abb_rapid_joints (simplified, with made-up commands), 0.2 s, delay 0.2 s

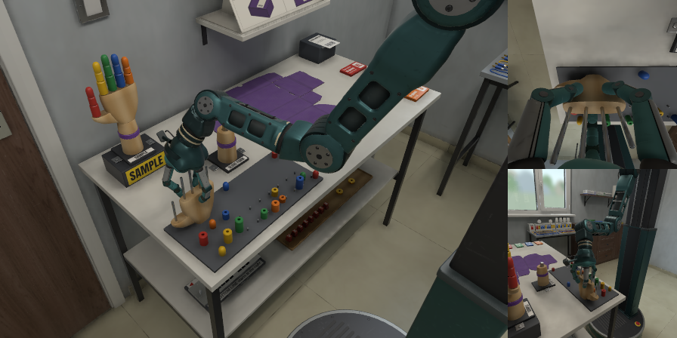R joints -18 18 80 30 -71 129, 492 192 98, 0 0 -100, -41 -91 0, 43, tips 0 -26 153, 23 13 153, -32 19 153. Torso joints 766. Base. Camera -147 542 790, 57 -49 -66, -66 -75 -1
MoveAbsJ [-18.3,18.0,79.9,30.2,-70.8,129.5], v10, fine, tool0;
g_MoveTo 42.8;
Set_thumb [0.0,-25.5,152.6];
Set_index [22.7,13.1,152.6];
Set_middle [-32.3,18.7,152.9];
Set_torso [766.2];
Set_base [0.0,0.0,0.0];

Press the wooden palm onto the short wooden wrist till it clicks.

g_MoveTo 31.9;
Set_thumb [0.0,-17.3,152.5];
Set_index [15.1,8.6,152.6];
Set_middle [-31.9,19.0,152.8];
